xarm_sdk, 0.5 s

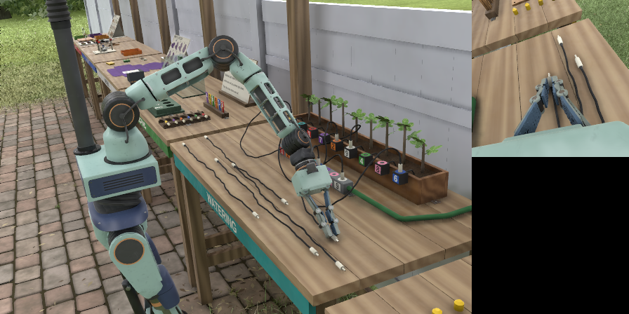R 486 -439 886, -3 -70 -72, -100 5 -1, 10. Base. Camera -160 -1485 1595, 32 88 -36, 92 -38 -9
arm.set_servo_cartesian([486.2, -439.3, 885.5, -179.4, -44.3, -93.0])
arm.set_gripper_position(63)
base.move(0.0, 0.0, 0.0)

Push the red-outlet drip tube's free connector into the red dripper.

arm.set_servo_cartesian([496.8, -391.0, 937.6, -169.2, -32.1, -109.7])
arm.set_gripper_position(1)
